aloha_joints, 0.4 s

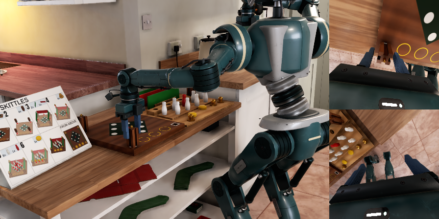R joints 119 41 -93 108 -64 99 -111, 389 -150 1049, 0 0 -100, 0 -100 0, 110. L joints 99 136 -104 108 -99 85 0, 106 609 807, 1 0 -100, 44 -90 0, 53. Torso joints 308. Base. Camera -1104 1080 1295, 85 -43 -30, -46 -89 -4
[1.735, 2.370, -1.816, 1.893, -1.723, 1.479, -0.001, 0.49, 2.085, 0.720, -1.621, 1.894, -1.110, 1.720, -1.942, 1.00, 0.308, 0.000, 0.000, 0.000]

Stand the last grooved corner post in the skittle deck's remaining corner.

[1.708, 2.366, -1.659, 1.931, -1.657, 1.606, 0.023, 0.49, 2.084, 0.719, -1.621, 1.893, -1.110, 1.720, -1.942, 1.00, 0.308, 0.000, 0.000, 0.000]
